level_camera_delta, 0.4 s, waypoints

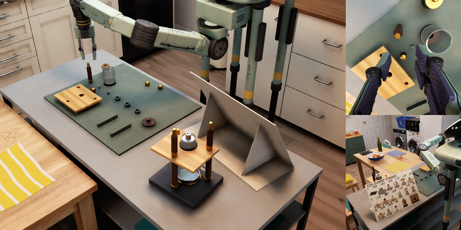R -389 856 1666, 1 100 -1, 99 -1 15, 38. Base. Camera 1828, -1 58 81, 100 1 0

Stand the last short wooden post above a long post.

R486513524500500501500 B499500500
